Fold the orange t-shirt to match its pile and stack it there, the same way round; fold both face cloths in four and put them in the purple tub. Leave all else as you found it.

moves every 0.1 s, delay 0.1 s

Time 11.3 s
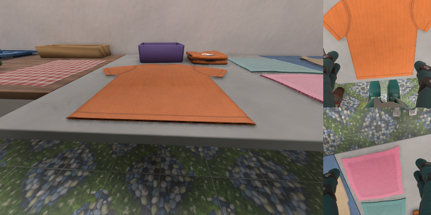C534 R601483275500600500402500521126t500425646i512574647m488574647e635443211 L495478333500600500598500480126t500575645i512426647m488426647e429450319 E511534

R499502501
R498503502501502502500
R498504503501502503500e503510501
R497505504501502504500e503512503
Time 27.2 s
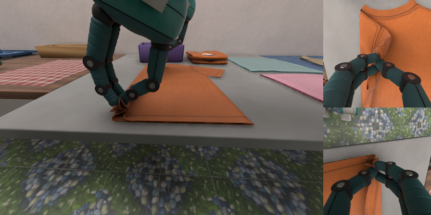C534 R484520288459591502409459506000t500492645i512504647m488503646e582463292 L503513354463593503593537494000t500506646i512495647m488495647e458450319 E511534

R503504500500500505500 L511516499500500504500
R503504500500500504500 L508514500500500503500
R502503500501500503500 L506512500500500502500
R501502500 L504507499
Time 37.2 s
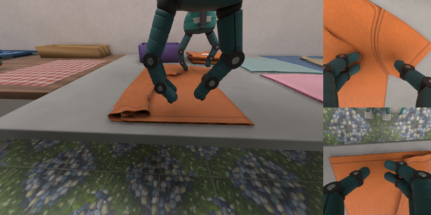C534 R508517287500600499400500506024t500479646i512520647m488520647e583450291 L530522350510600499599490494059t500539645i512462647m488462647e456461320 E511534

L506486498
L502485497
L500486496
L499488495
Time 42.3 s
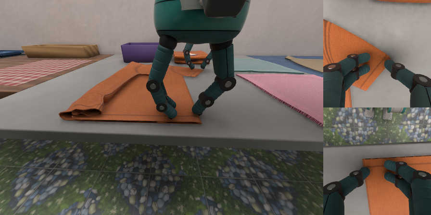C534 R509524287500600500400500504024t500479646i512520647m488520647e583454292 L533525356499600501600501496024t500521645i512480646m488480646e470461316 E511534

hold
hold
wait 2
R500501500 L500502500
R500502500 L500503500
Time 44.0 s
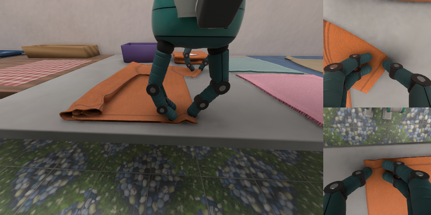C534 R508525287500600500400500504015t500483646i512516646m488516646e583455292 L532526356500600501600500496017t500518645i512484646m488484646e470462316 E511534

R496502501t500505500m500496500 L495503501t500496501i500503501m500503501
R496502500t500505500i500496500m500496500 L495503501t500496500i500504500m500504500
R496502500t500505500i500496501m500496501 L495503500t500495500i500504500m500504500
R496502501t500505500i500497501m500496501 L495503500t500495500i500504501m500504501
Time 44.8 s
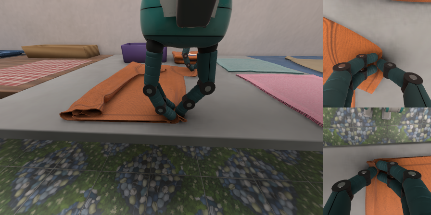C534 R505525287500600500400500504000t500491646i512507647m488506647e580455293 L529526356500600501600500496000t500507646i512493647m488494647e466462317 E511534

Rt500509496i500495497m500495497 Lt500499500i500506500m500505500
R501503500t500520490i500487493m500487493 L499504501t500491496i500507497m500506497
Rt500530482i500479488m500479488 Lt500479489i500515492m500515492
Rt500531481i500477487m500478487 L500504500t500470481i500522487m500522487
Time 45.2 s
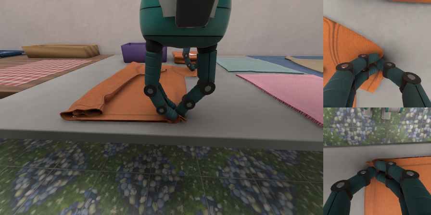C534 R505525287500600500400500504000t500491646i512505647m488504647e580455293 L529526356500600501600500496000t500507647i512495648m488496647e466462317 E511534

Lt500469480i500524486m500522487
hold
hold
R500500500500500499500 L499497500
R500498501500500498500 L497490500499500498500
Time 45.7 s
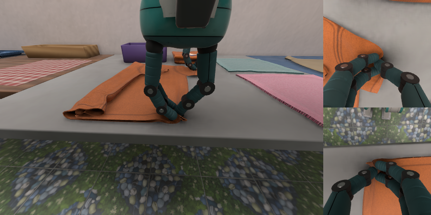C534 R505525287500600500400500504000t500492646i512505647m488503646e580455293 L529526356500600501600500496000t500503645i512495647m488501645e466462317 E511534

R500497501500500498500 L496483500499500497500
R499495501500500497500 L494478500500499497500
R499494501500500497500 L491475500500499497500
R498494500500500496500 L487474501499500496500
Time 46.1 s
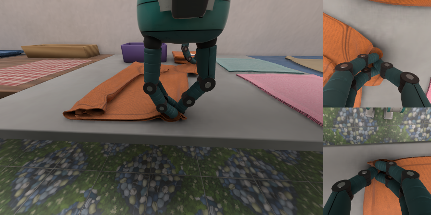C534 R505524287503600500400503504000t500492646i512505647m488503646e578454294 L527519356503600500600497497000t500503645i512495647m488501645e462459318 E511534

R496494500500500496500 L483475501499500496500
R495494500500500496500 L479477501500500496500
R495495500499500496500 L477480501500500496500
R496496500500500496500 L477484501499500496500
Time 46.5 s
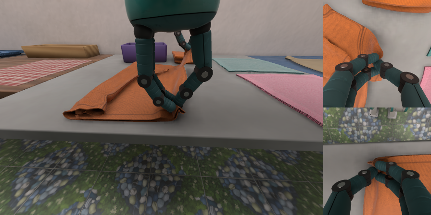C534 R504521287509600500401509504000t500492646i512505647m488503646e573451294 L520508356509600500600491497000t500502645i512495647m488501645e451454320 E511534

R496497501500500496500 L477489501499500497500
R495498500500500496500 L478492501499500497500
R496498500500500497500 L481495501500500497500
R497499500500500498500 L485496501500500498500
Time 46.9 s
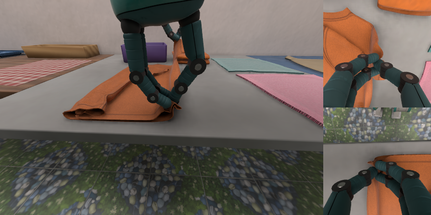C534 R502520287515599500401515504000t500492646i512505647m488503646e567450295 L510503357515599499599485497000t500502645i512495647m488501645e438452320 E511534

L492498500
R500500500
L500501500
hold
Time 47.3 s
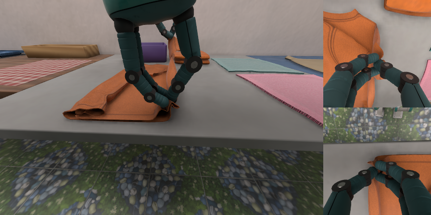C534 R501519287517599500402517504000t500492646i512505647m488503646e565449295 L506501357516599499599484497000t500502645i512495647m488501645e433452320 E511534

hold
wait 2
R499500500500500499500 L496500500500500498500
R497500500500500498500 L491500501500500497500
R496500500500500497500 L486501501500500496500
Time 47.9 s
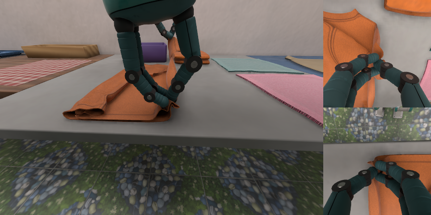C534 R501519287518598500402518504000t500492646i512505647m488503646e565449295 L506502357517598499598483497000t500502645i512495647m488501645e432452320 E511534

R496500500499500496500 L484501501500501495500
R495500500499500496500 L482502501500500495500
R495500501500500495500 L482504501500500494500
R494500500500500495500 L481507501500500494500
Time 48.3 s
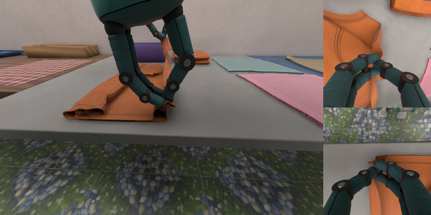C534 R500519287523597499403523504000t500493646i512505647m488503646e560449296 L499502357524597499597476496000t500502645i512495647m488501645e423454318 E511534

R494501500500500495500 L481510501500500494500
R495502500500500494500 L482515501500500495500
R494502501500500495500 L483518501500500495500
R494502501500500495500 L485518501499500495500
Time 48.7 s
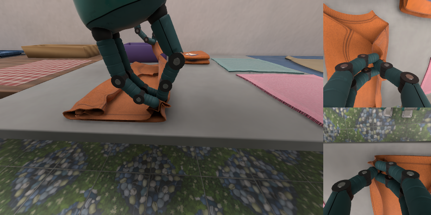C534 R497519287531595499405531504000t500493646i512505646m488503646e553449296 L491507357532595499595468496000t500502645i512495647m488501645e412458315 E511534

R495503500500500495500 L487518501499500496500t500474482
R496503500500500496500 L489517501500500497500
R497503500500500497500 L492515500500500497500
R498503500500500497500 L494512500500500497500
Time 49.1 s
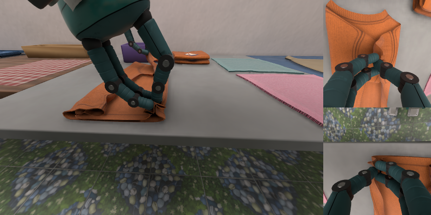C534 R495520288538593498407538504000t500493646i512505646m488503646e547450295 L485514358538593498592462496000t500502645i512495647m488501645e406462312 E511534

R498502500 L496510500500500498500
R499501500500500499500 L497506500500500499500
L499502500
R500500500
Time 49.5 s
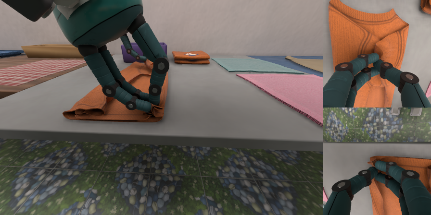C534 R494521287541591498409541504000t500493646i512505646m488503646e544450295 L483519358541591498591459496000t500502645i512495647m488501645e403465311 E511534

hold
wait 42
R498500500
R497500500
R497500500
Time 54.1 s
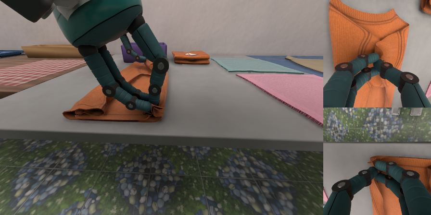C534 R494521287541591498409541504000t500493646i512505646m488503646e544450295 L483519358541591498591459496000t500502645i512495647m488501645e403465311 E511534

R497500500
hold
R499500500
hold
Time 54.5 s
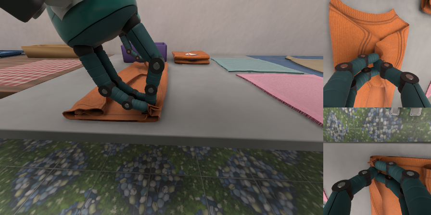C534 R493521288541591498409541504000t500493646i512505646m488503646e542451295 L483519358541591498591459496000t500502645i512495647m488501645e403465311 E511534

hold
R500500500500500502500t500529482i500478488m500479488 L500500500500500502500m500517490
R500499500500500504500t500518489i500488493m500490493 L500500500500500504500t500487490i500512492m500506495
R500498500500500506500t500495498i500509499m500511499 L501499500500500506500t500512499i500490499m500484501
R500498500500500508500t500478500i500521500m500521500e516497502 L501499500500500508500t500527501i500475500m500470502
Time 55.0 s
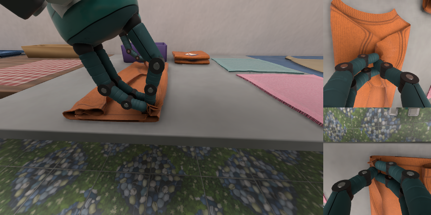C534 R493521288538593498408538504000t500493646i512505646m488503646e544450295 L483519358538592499592462496000t500502644i512495647m488501645e404464311 E511534

R500498500500500509500t500474501i500526501m500526501 L500499500501500509500t500528502i500471501m500473503e510491505
R500498500501500510500m500520501 L500499499501500510500t500523501m500478501
R500498500501500511500t500492500i500509500m500510501 L501498499500500510500t500511500i500491500m500489500
R500498500500500511500t500499500 L501500499500500511500
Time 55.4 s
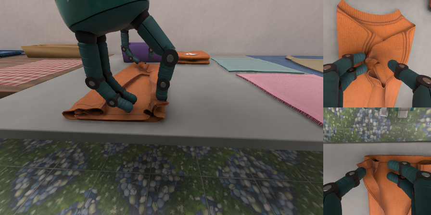C534 R492520288525597499403525504041t500470646i512528647m488527646e552450296 L483518358526597500597474496042t500530645i512469647m488473647e409461314 E511534

R500498500500500511500m500501500 L500499500501500511500t500501500
R500498500500500512500 L500499500501500511500
R500498500500500511500 L500499500500500511500
R500498500500500510500 L501499500500500510500
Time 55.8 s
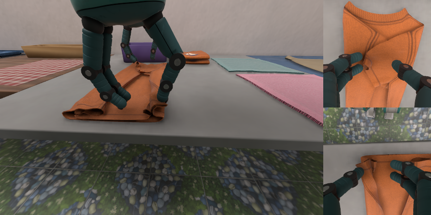C534 R492520288508600500400508504045t500468646i512530647m488530647e562451296 L483518358510600500599490496050t500534645i512467647m488467646e416458316 E511534

R500499500501500509500 L501500499500500509500
R500499500501500508500 L500500499500500508500
R500499500500500507500 L500499500501500507500
R500499500500500506500 L500500500500500506500
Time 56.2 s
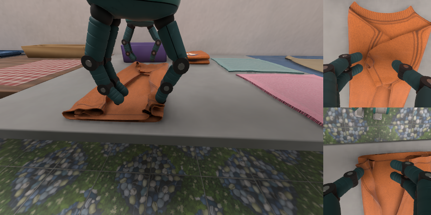C534 R491519288494600501400494504045t500468646i512530647m488531646e570454295 L482518357496600500600504496050t500534645i512467647m488467646e422457318 E511534

L500500500500500503500
hold
hold
hold
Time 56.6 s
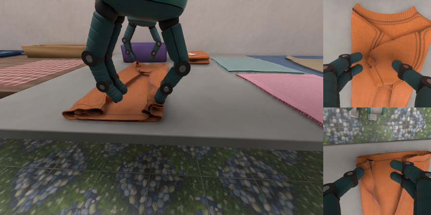C534 R491519288488599501401488504045t500468646i512530647m488531646e573455295 L482518357490600501599510496050t500534645i512467647m488467646e425456319 E511534

hold
hold
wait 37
R506499500500500502500 L500501499500500501500
R511499499500500503500 L499503498500500502500
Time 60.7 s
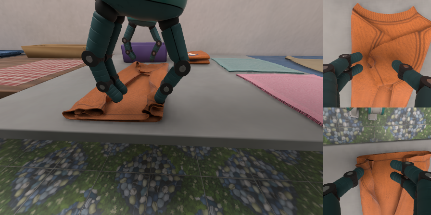C534 R492518288488599501401488504045t500468646i512530647m488531646e573455295 L482518357490600501599510496050t500534645i512467647m488467646e425456319 E511534

R511499499500499503500 L499503497500500502500
R508500500500499503500 L498502497500500502500
R505502500499500503500 L496502498500500502500
R503503499 L496503498
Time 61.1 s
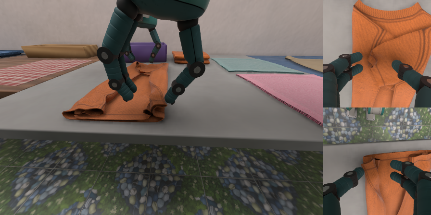C534 R496518288483599501401483503045t500468646i512530647m488531646e580456293 L481519356487599501599513496050t500534645i512467647m488467646e425457319 E511534

R502503499500500502500 L495503498500500501500
R500503499 L494502499500500502500
R498502499500500501500 L493501500
R495501500 L492500500
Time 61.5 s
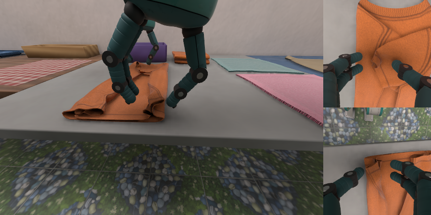C534 R496520287481598500402481503045t500468646i512530647m488531646e583458292 L479520356485599501599515496050t500534645i512467647m488467646e424457319 E511534

R491500500 L490500500
R487500500 L489500500
R486500500e486497504 L488500500
R486500500 L488500500
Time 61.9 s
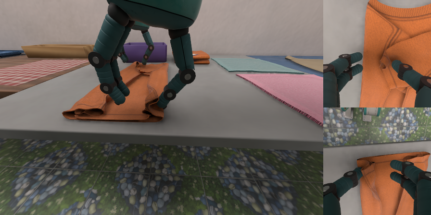C534 R492520287480598500402480504045t500468646i512530647m488531646e579458293 L475520356485599501599515496050t500534645i512467647m488467646e421456318 E511534

R486500500 L489500500
R486500501 L488500500
R485500501 L488500500
R484500500 L488500500
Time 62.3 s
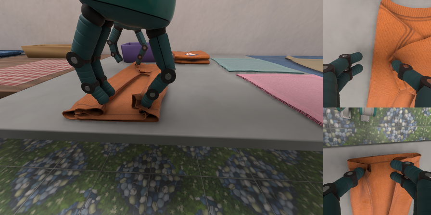C534 R485520287481598500402481504045t500468646i512530647m488531646e573457295 L469520356485599501599515496050t500534645i512467647m488467646e416456316 E511534

R484500500 L488500500
R485500501 L488500500
R487500501 L489500501
R489500500 L491500500
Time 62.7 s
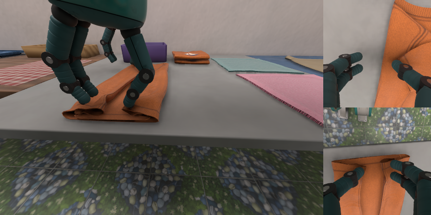C534 R479520288481598500402481504045t500468646i512530647m488531646e566458296 L464520356485599501599515496050t500534645i512467647m488467646e412456315 E511534

R490498500500500499500 L492498500500500499500
R492495500500500497500 L493496500500500498500
R493492501500500496500 L493492500500500497500
R493489501500500496500 L494489500
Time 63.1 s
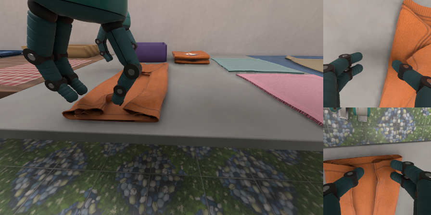C534 R475518288483599500401484504045t500468646i512530647m488531646e560457297 L461519356487599501599513496050t500534645i512467647m488467646e408455313 E511534

R494486501500500495500 L495487500500500498500
R496485500500500496500 L496487500499500498500
R498490500500500498500 L497491500
hold
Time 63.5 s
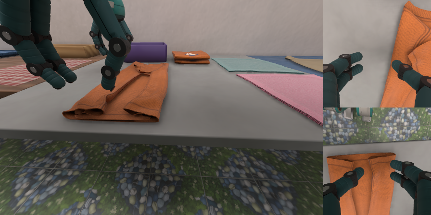C534 R473512288490599500401490504045t500468646i512530647m488531646e554452296 L459513356490600500599510496050t500534645i512467647m488467646e405453312 E511534

hold
hold
R501501500 L502500500 B500501501
R504500499 L505500500 B500503502
R507500499500501500500 L509500500500501500500 B500505504
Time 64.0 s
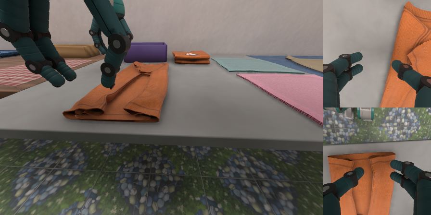C534 R473512288490599500401490504045t500468646i512530647m488531646e554452296 L459513356490599500599510496050t500534645i512467647m488467646e406453312 E511534

R510500499500502500500e510496500 L514500500500502500500e510497504 B501507506
R513500499500502500500 L518500500 B501509509
R517500499500502500500 L522500499500502500500 B501511511
R518501498500502500500 L524501498500503500500 B501512512
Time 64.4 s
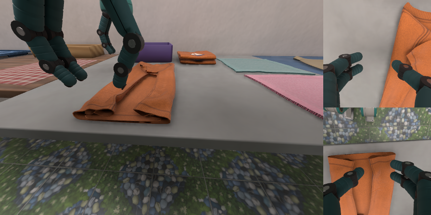C534 R478512287490599500401490506045t500468646i512530647m488531646e559451296 L466513356490599500599510494050t500534645i512467647m488467646e411452314 E511534

R520500497500503500500 L527500498500503500500 B501514513
R521500497500503499500 L528500498500502500500 B501515513
R522500496500503499500 L528500498500503499500 B501515514
R522500496499503500500 L528500498500503499500 B501515514
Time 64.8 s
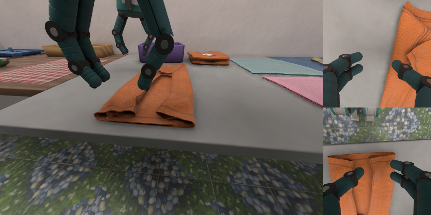C534 R487512286490599501401490510045t500468646i512530647m488531646e568451295 L478513355490599500599510490050t500534645i512467647m488467646e420453317 E511534

R521500496499502500500 L528500497501503500500 B501514513
R520500496500502500500 L526500497 B501513512
R517500497500503500500 L523500497500502500500 B501512512
R515500497 L520500497500502500500 B500511510
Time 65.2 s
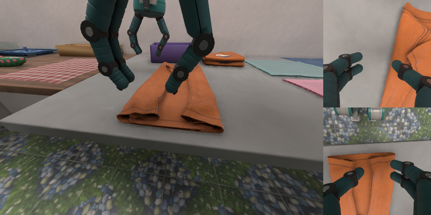C534 R496512284490599501402490514045t500468646i512530647m488531646e577451293 L490513354490599502599510486050t500534645i512467647m488467646e429454319 E511534

R512500497500501499500 L516500497500502500500 B500509508
R509500497500501500500e509497497 L512500497 B500506506
R506500499500501500500e507497498 L508500499 B501504504
Re502497499
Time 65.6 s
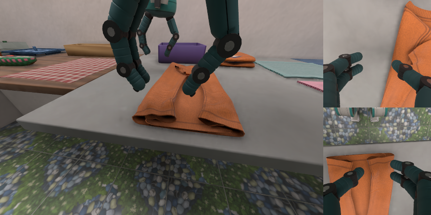C534 R501512283490599501402490516045t500468646i512530647m488531646e582450292 L496513352490599502598510484050t500534645i512467647m488467646e435454320 E511534

R501500500
hold
hold
hold
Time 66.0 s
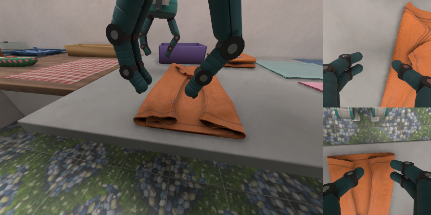C534 R502513283490600501402490516045t500468646i512530647m488531646e582450292 L496513353490599502598510484050t500534645i512467647m488467646e435454320 E511534

hold
R503500500500497500500t500505500i500495500m500495500 L500499495500497500500t500493500i500505500m500507500
R507500499500494499500 L500498490500494499500t500490500m500510500
R509500499500491499500t500505500i500495500m500495500 L499497488500491499500t500495500i500505500m500505500
R510500500501490499500t500501500i500499500m500499500 L498497486500490499500t500495500i500506500m500505500
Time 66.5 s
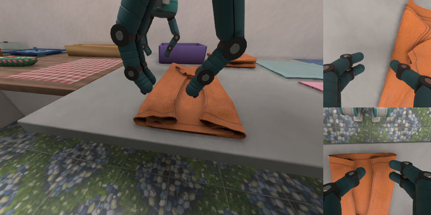C534 R503513283491600501401491512038t500472646i512527646m488527646e583450291 L496513350491600501599509488041t500529645i512470647m488472647e434454320 E511534

R511500500501489499500t500508498i500495499m500495499 L499497484500489499500i500506500
R512500499500488498500t500502500i500498500m500497500 L499497482501488498500t500497499i500503499
R513500498500486498500t500506498i500495499m500495499 L499497480501486498500t500490497i500507498m500508498
R514500499501485498500t500499500i500501500m500501500 L499497479500485498500t500500501i500501500m500501500
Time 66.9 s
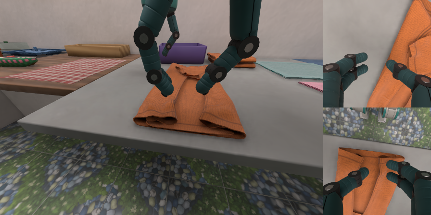C534 R508513283493600500400493495029t500478645i512523646m488523646e587450290 L496511343493600501600507505031t500524645i512476647m488477646e430453319 E511534

R514500499501485498500t500498501i500500501m500501501 L499497478500484498500t500502501m500499500
R513500499500484498500i500501501m500501501 L499498477500484499500
R513500499500482498500 L499498475500483498500
R512500499501482498500 L499499474500482498500
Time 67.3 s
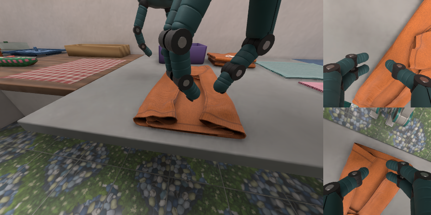C534 R514513282495600500404495472030t500476645i512523647m488523647e592451288 L496510333495600500596504528028t500523645i512477646m488478646e426453319 E511534

R511500499501482498500 L499499475500481498500
R510500499501481498500 L499499475500480498500
R508500499501481498500e502498498 L499500474500481498500
R506501499500482498500e502497498 L499500474500482498500e495496499
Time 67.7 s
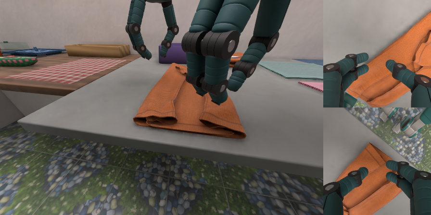C534 R519513282498600500416499446030t500476646i512523647m488523647e595451286 L495510322499600500584501555029t500524645i512477647m488478646e422452318 E511534

R505501499500484499500 L499501475500483499500e499495499
R504501500500485500500 L500502475500485500500e501497500
R504502500500485500500 L500504475499485500500e502498500
R504502500501485500500 L500503477499485500500e504497500
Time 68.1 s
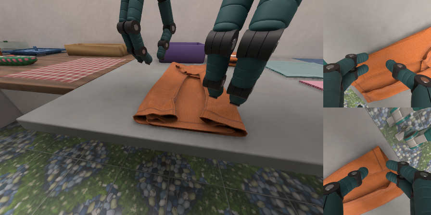C534 R522513281500600500433500426030t500476646i512523647m488523647e597450285 L495510311500600501567499574029t500524645i512477647m488478646e421450318 E511534

R503504499500486500500 L499506478499486500500e504503501
R503504499500487500500 L500506479500487500500e504504502
R502504500500487500500 L500506480500487500500e505502502
R502503500500488500500 L500506482500488500500e507500501
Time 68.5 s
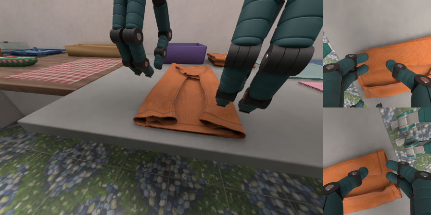C534 R523514281500600500451500413030t500476646i512523647m488523647e598452284 L495512301500600500550500587029t500524645i512477647m488478646e423451318 E511534

R502503500500489500500 L500506483500489500500
R501504500500490500500 L500506484500489500500
R500504499500491500500 L500506486499490500500
R500503500500492500500 L500504489500492500500
